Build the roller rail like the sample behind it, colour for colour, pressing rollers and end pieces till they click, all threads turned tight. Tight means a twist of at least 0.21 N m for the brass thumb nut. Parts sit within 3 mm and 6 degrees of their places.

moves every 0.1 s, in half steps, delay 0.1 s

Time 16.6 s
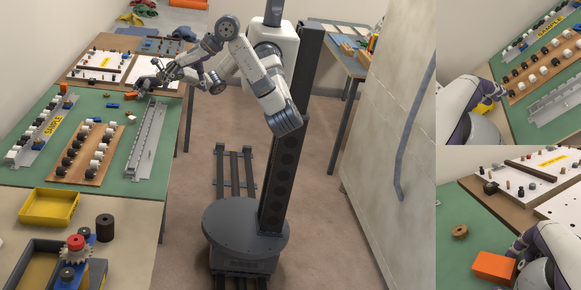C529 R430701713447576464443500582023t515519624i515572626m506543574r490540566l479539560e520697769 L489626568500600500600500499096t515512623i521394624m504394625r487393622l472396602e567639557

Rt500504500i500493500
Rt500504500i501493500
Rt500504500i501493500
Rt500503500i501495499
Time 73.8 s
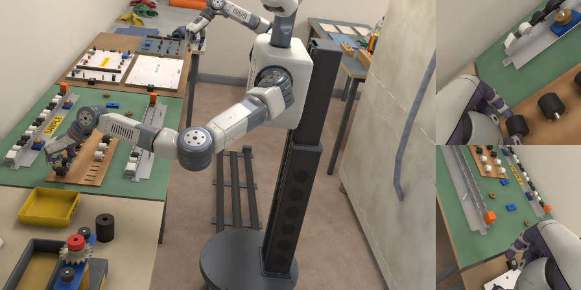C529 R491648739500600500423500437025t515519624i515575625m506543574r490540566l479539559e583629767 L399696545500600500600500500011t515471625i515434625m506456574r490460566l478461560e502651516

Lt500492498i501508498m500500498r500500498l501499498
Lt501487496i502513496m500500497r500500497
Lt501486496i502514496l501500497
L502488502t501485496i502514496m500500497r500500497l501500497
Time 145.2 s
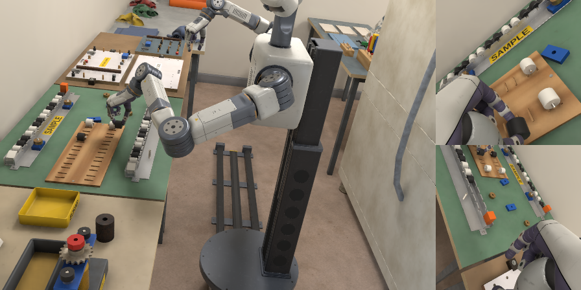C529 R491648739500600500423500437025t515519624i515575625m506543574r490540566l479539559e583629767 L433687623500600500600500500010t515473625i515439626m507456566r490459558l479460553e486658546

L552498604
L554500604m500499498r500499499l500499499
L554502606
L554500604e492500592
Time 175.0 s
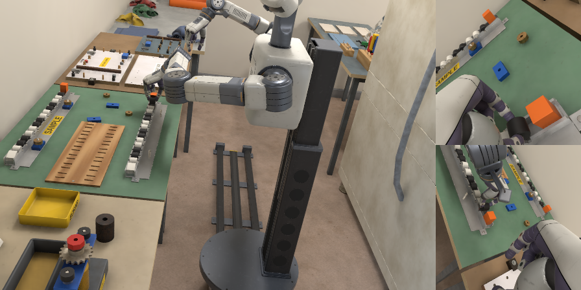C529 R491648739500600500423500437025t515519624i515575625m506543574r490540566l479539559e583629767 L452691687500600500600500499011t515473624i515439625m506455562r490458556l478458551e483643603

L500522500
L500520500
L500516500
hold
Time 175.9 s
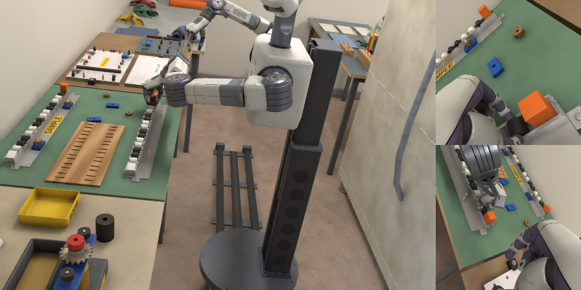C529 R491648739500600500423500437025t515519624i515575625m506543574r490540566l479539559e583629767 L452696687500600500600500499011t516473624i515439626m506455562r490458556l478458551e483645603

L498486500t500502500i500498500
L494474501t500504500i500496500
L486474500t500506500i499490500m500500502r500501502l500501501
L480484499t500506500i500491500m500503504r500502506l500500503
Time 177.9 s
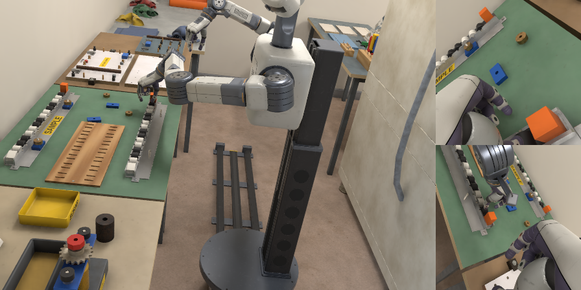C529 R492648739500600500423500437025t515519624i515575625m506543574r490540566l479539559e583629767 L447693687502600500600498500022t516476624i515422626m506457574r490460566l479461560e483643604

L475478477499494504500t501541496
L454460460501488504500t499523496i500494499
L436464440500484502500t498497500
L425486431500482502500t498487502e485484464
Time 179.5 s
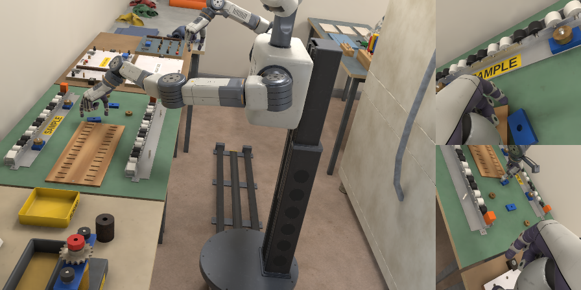C529 R491648739500600500423500437025t515519624i515575625m506543574r490540566l479539559e583629767 L400698647500600500593500537053t515500624i515407625m506457574r490460566l479461560e480643594

hold
hold
L500512500t500494500i500506500
L500520500
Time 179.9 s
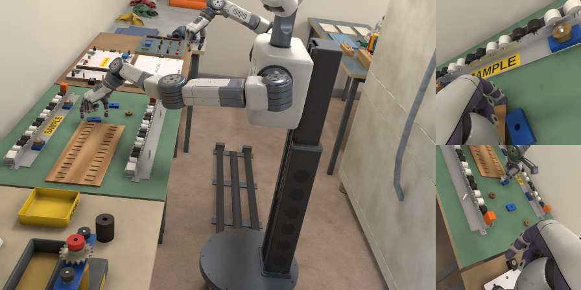C529 R491648739500600500423500437025t515519624i515575625m506543574r490540566l479539559e583629767 L400699647500600500593500537051t515499624i515408625m506457574r490460566l479461560e480643594

L500520502t500494500i500506500
L500510500t500495500i500506500
Lt500495500i500506500
Lt500495500i500506500
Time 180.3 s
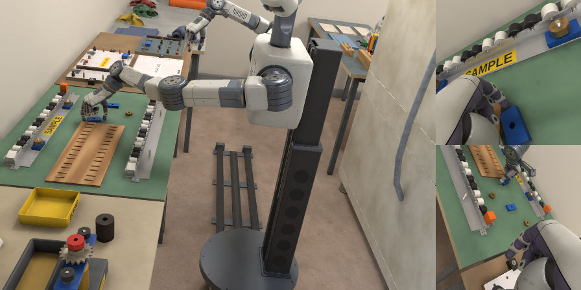C529 R491648739500600500423500437025t515519624i515575625m506543574r490540566l479539559e583629767 L400702647500600500593500537040t515492624i515417625m506457574r490460566l479461560e481644595

Lt500496500i500505500
Lt500496500i500505500
Lt500496500i500505500
Lt500496500i500505500
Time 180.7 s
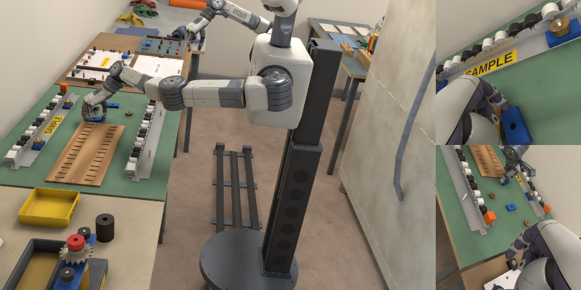C529 R491648739500600500423500437025t515519624i515575625m506543574r490540566l479539559e583629767 L400702647500600500593500537032t515487624i515422625m506457574r490460566l479461560e481644595

Lt500499500i500501500
Lt500494500i500506500m500500498r500500499l500500499
Lt501488499i501511499m500500497r500500497l500500497
Lt501485499i501514498m500500497l501500497
L502490500500502500500t501486498m500500497r500500497e495488491
L507468495498506500500t501484498i502516497m500500497r500500497l501499497
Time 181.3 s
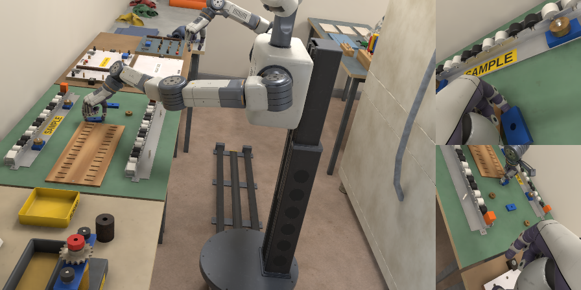C529 R491648739500600500423500437025t515519624i515575625m506543574r490540566l479539559e583629767 L401702647500600500593500537030t515486625i515424626m506457572r490460563l479461557e480644594

L518456482500518500500m500500497
L536466463500534500500m500500497r500500497
L552480447500544500500m500500497r500500497l500500498
L564488437500556498500
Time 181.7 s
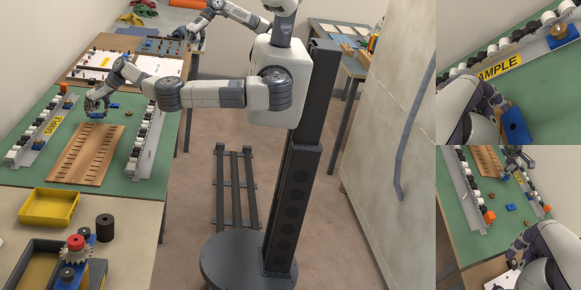C529 R491648739500600500423500437025t515519624i515575625m506543574r490540566l479539559e583629767 L405695642499600499598501521030t515486625i515424625m506456568r490460560l479460555e477642574

L575492428502566498500m500500497r500499497l500500498e517500336
L583494423502572498500e533494334
L586492420500574498500
L586492420500574498500m500499498r499499499l500499499
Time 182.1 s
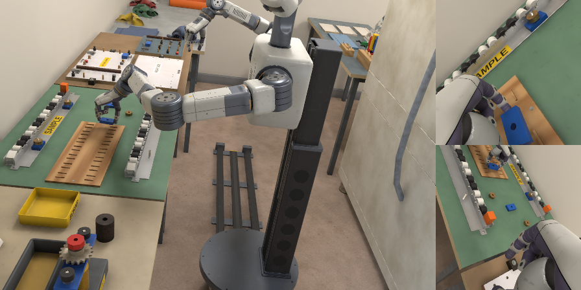C529 R491648739500600500423500437025t515519624i515575625m506543574r490540566l479539559e583629767 L421693628500600500597500476030t515486625i516424625m506456565r491459557l479460552e482641542

L584494419500574498500
L584494419502576498500
L583492421502576498500m500499499r500499499l500499499
L583492421502574498500
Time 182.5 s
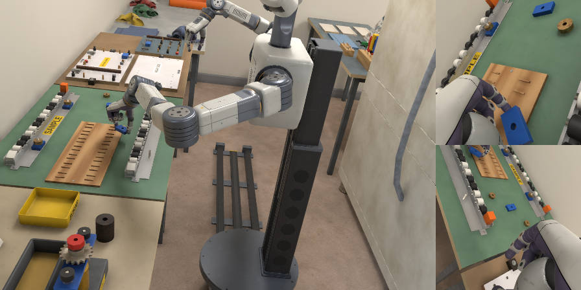C529 R491648739500600500423500437025t515519624i515575625m506543574r490540566l479539559e583629767 L438692611500600500572500430031t515486625i516424625m506455563r490458557l478459552e496639518

L583494421500574500500
L583494421500574500500
L581492423502572498500e564492447
L568498435502562498500e549490461
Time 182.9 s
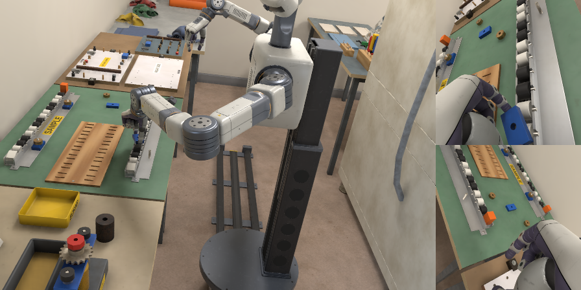C529 R491648739500600500423500437025t515519624i515575625m506543574r490540566l479539559e583629767 L455690594499600499528499404031t515486625i516424625m506455562r490458556l478458551e510637504

L547508456502544498500e531498478
L525512475500524498500
L509508489500510498500
hold
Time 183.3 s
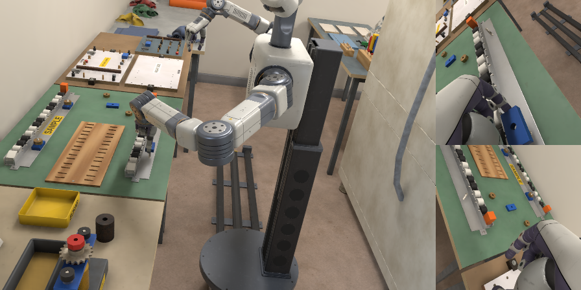C529 R491648739500600500423500437025t515519624i515575625m506543574r490540566l479539559e583629767 L464692586500600500502500400031t515486625i516424625m506455562r490458556l478458551e514637501

hold
hold
L498500502
L496504502
L496508502
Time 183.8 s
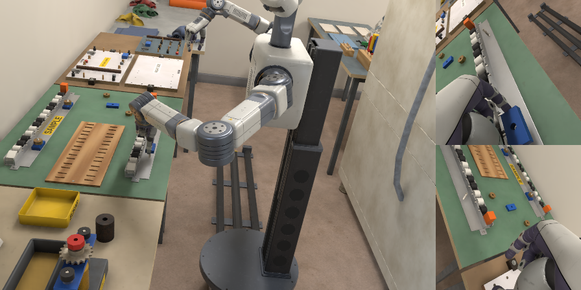C529 R491648739500600500423500437025t515519624i515575625m506543574r490540566l479539559e583629767 L463692586500600500501500400031t515486625i516424625m506455562r490458556l478458551e514637502

L498510500
L500508500
hold
hold
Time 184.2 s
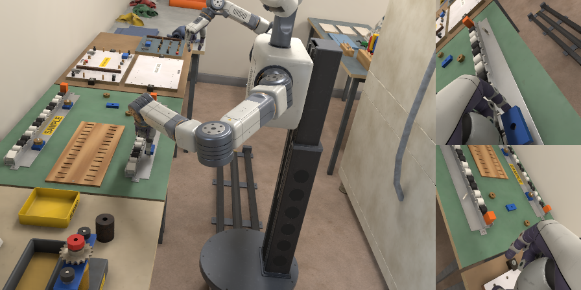C529 R491648739500600500423500437025t515519624i515575625m506543574r490540566l479539559e583629767 L463694586500600500501500400031t515486625i516424625m506455562r490458556l478458551e514638502

hold
L500512500
L500524500
L500528500
L500526500
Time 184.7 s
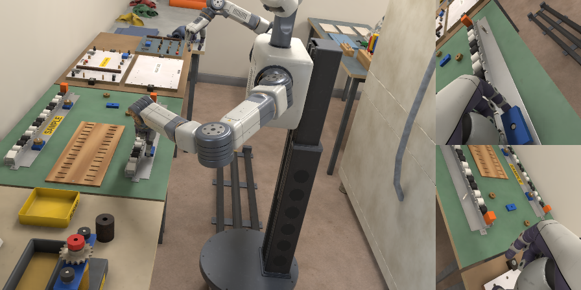C529 R491648739500600500423500437025t515519624i515575625m506543574r490540566l479539559e583629767 L463697586500600500501500400031t515486625i516424625m506455562r490458556l478458551e514639502

L500522500
L500516500
L500508500
hold
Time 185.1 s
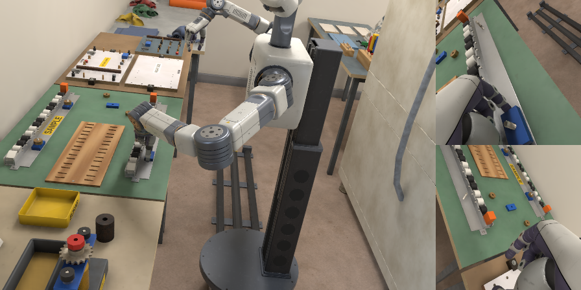C529 R491648739500600500423500437025t515519624i515575625m506543574r490540566l479539559e583629767 L463701586500600500501500400031t515486625i516424625m506455562r490458556l478458551e514641502

hold
hold
R480512486500504500500t501487500i500512500 Lt501492499i501508499
R458524471500510500500t501481500i500519500 Lt499500500i500501500
R432538454500514500500t500483500 L500496500t500502500i500498500
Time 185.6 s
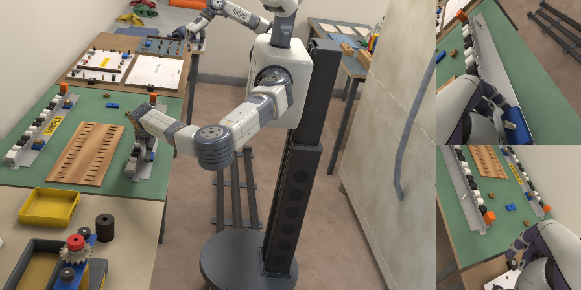C529 R489649737500600500421500438033t515514624i515580626m506543574r490540566l479539559e580628768 L463701586500600500501500400032t515486625i516424626m506455562r490458556l478458551e514641502

R416546444500518500500 L500492498t500504500i500496500
R411552439500518500500i500502500 L499472496500498500500t500507500i500491500m500501503r500501502l500501501
R411552439500518502500 L505452489500496500500m500501506r500502506l501503503
R411552439500520502500 L513436464500486500500t500502500r500501505l501502505
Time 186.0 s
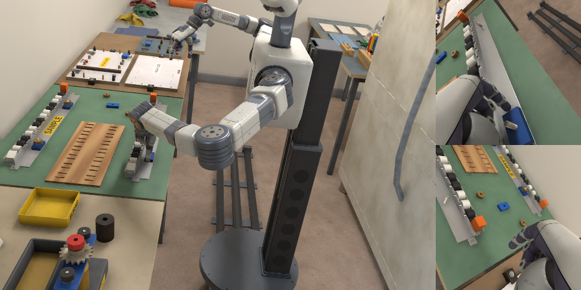C529 R472659726501600500415501448053t515501624i515594625m506543574r490540566l479539559e564625770 L463697586500600500502500400040t515491625i516417626m506455564r490458557l478459551e515639501

R411550439500520502500 L524434436500478500500i499499500m500500506r500501503
R411550437500520502500 L530436418500470500500m500500506r500500502l500500502
R411550437500520502500 L533438411500468500500r500500502l500500502
R409550439500520502500e392502474 L533442411500468498500m500501503r500500502
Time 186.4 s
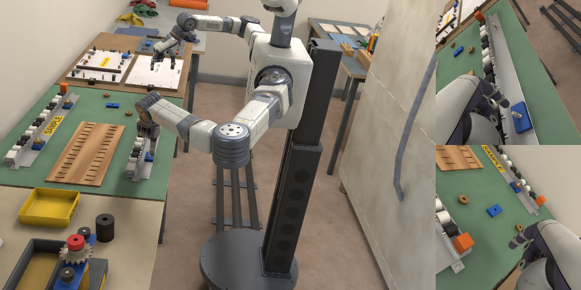C529 R454669714500600500408500460053t515500624i515593626m506543574r490540566l479539559e542625767 L468684573500600500519500402042t515492625i515414626m506456572r490459562l479461556e532632492

R409552439500520502500e391502466 L533440413500468498500r500500502l500500502
R409550439500520502500e396506457 L531442415500470500500r500500502l500500502
R409552439500520502500 L533442413500470500500m500500501r500500502
R410550441500520502500 L533440411500468500500r500500502l500500502
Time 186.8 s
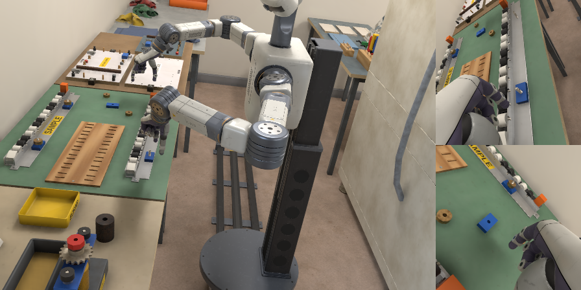C529 R435680701500600500404500473053t515500624i515593626m506543574r490540566l479539559e521627759 L474672555500600500540500408041t515492625i515414626m506457574r490459564l478461558e553625487

R412552441500520500500 L533442413500468498500
R412550441500520500500 L533442413500468500500e583490503
R416552444500518502500 L531442411500468500500l501500500e577500506
R441554461500512502500 L531442413500468500500e568502509
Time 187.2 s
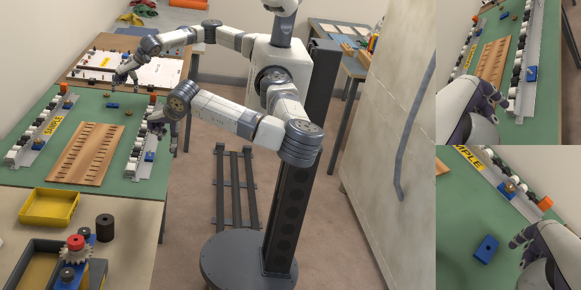C529 R417690689501600499401501486053t515500624i515593626m506543574r490540566l479539559e502632745 L481659537500600500560500420041t515492625i515414626m506457575r490459566l478461560e571623488

R467550480500508502500 L532444417500470498500e556498511
R489532495 L527454432498476498500
L520466453498482500500
R498502502 L509482475
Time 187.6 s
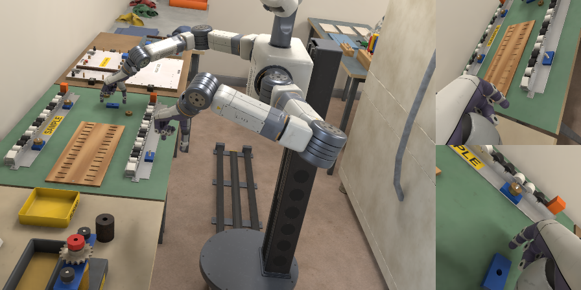C529 R411699685500600499400500491053t515500624i515593626m506543574r490540566l479539559e498635741 L487649521500600500574500433041t515492625i515414626m506457575r490459566l479461559e580623489

hold
hold
R500500500
Rt500506500i500496500
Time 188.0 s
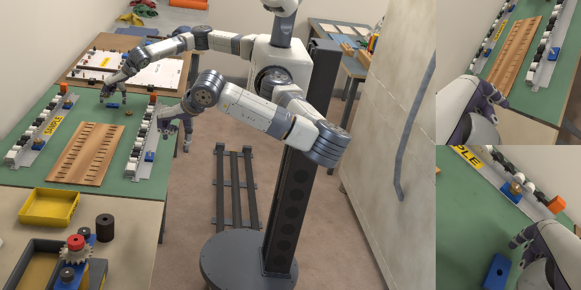C529 R411699685500600500400500491053t515500624i515593626m506543574r490540566l479539559e499635741 L488648519500600500576500435041t515492625i515414626m506457575r490459566l479461559e581623489

R500510500
R500520500502500500500t500506500i500496500
R500520500t500506500i500496500
R498510500t500505500i500496500
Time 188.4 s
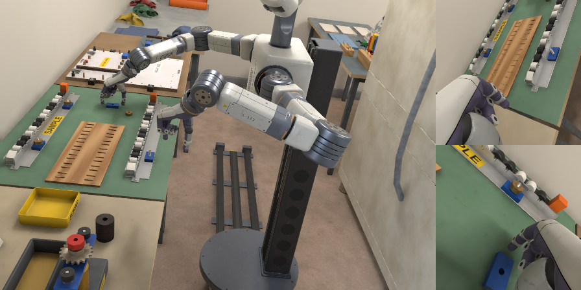C529 R411701685500600500400500491045t515506624i515589626m506543574r490540566l479539559e498637740 L488648519500600500576500435041t515492625i515414626m506457575r490459566l479461559e581623489

Rt500505500i500496500
Rt500505500i500495500
hold
Rt500503500i499495500
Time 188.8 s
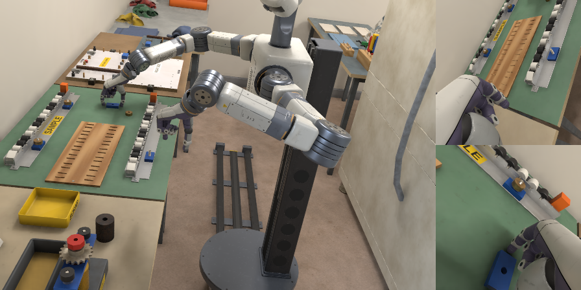C529 R411702685500600500400500491036t515512624i515584626m506543574r490540566l479539559e498637740 L488648519500600500576500435041t515492625i515414626m506457575r490459566l479461559e581623489

Rt500503500i500495500
Rt500503500i500495500
Rt500503500i500495500
Ri500497500
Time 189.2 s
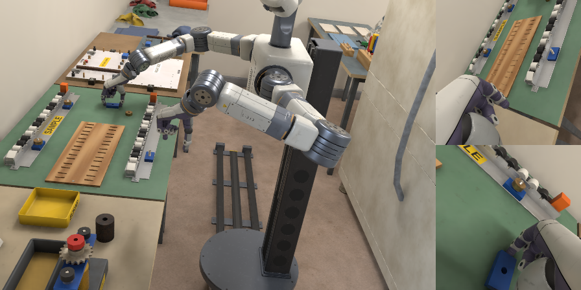C529 R411702685500600500400500491032t515514624i515579626m506543574r490540566l479539559e498637740 L488648519500600500576500435041t515492625i515414626m506457575r490459566l479461559e581623489

Rt501508499i501492499m500500498r500500498l500501499
Rt501514498i501487498m500500497r500500497l501500497
Rt501514498i501486498m500500497
R504488499500498500500t501516498i501485498m500500497r500500497l501500497
R508464497500494500500m500500497r500500497l500500497e505480509
R525450493500480500500m500500497e515468522
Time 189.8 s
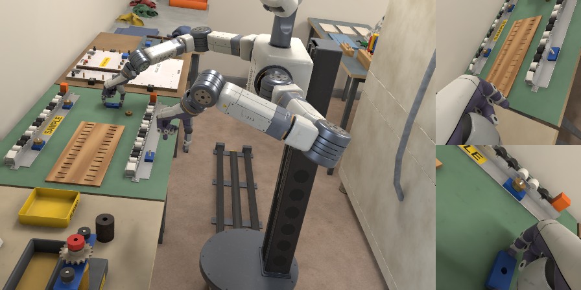C529 R411701685500600500400500490030t515516624i515578625m506543570r490540562l479539556e499635741 L487648519500600500576500435041t515492625i515414626m506457575r490459566l479461559e581623489

R557458487500454500500t501515498m500500497r500500497l500500498
R584474479500434500500m500500497l500501498
R592482476500426500500
R594490476500422500500m500500497r500501497l500501498
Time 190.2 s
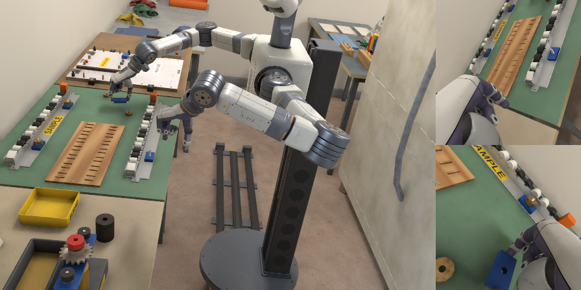C529 R424693682499600501410500457030t515516624i515578625m506544566r490540559l479540553e507631749 L488648519500600500576500435041t515492625i515414626m506457575r490459566l479461559e581623489

R594492476498422498500
R593492474498422498500
R595492474500422498500m500501498r499501499l500501499e524502517
R595492474500422500500e518502512
